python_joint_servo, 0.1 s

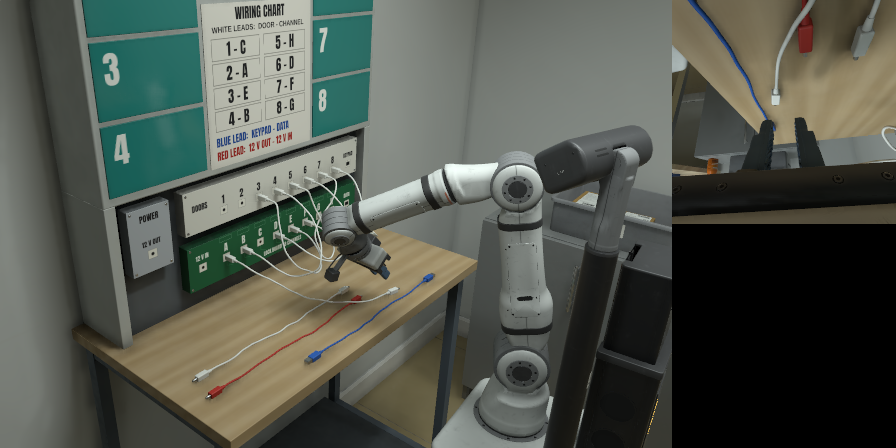R joints -22 4 114 -36 88 130, 418 8 73, -9 -67 -74, 99 -14 1, 22. Torso joints 289. Base. Camera -236 1134 774, 52 -75 -41, -81 -58 2
arm.servo_j([-0.392, 0.064, 1.987, -0.621, 1.529, 2.276])
arm.gripper.move(0.022)
torso.move(0.289)
base.move(0.000, 0.000, 0.000)

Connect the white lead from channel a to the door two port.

arm.servo_j([-0.338, 0.077, 2.029, -0.599, 1.511, 2.345])
